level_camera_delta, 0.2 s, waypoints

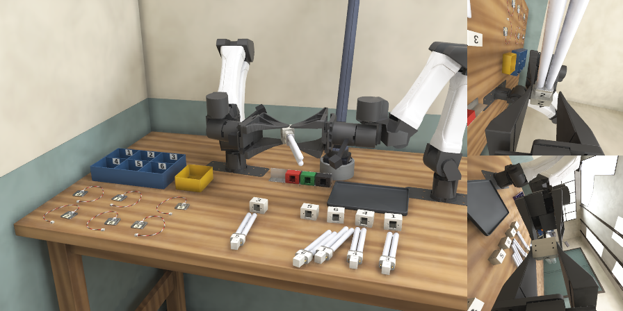R 115 431 1253, 86 2 -52, -2 -100 -7, 39. L 136 429 1221, -95 -1 32, -1 -100 -6, 50. Camera 623, -1 36 93, 100 4 0

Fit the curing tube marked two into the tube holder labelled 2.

R500499500499500500490 L508501497500500500499
